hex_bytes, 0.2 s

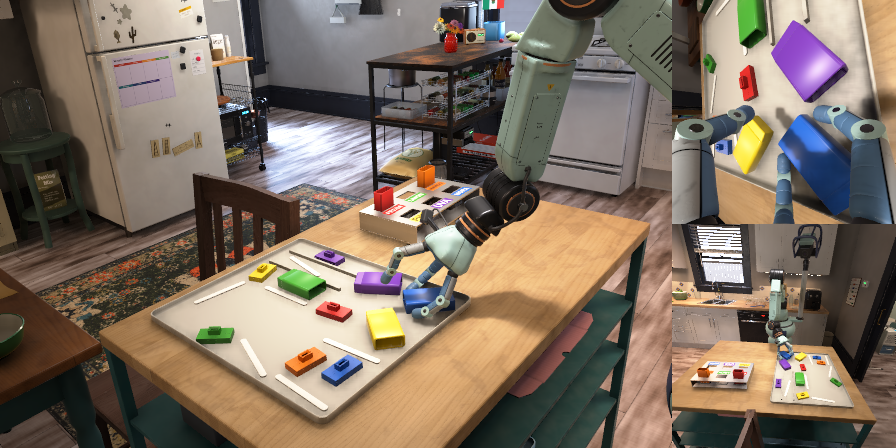R 92 538 903, -71 71 -2, 71 71 2, 75, tips 0 -46 146, 39 23 147, -39 23 146. Base. Camera 574, -3 40 92, 100 6 0

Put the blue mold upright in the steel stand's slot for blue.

801806808800800800787800800800800800800800800800800800800
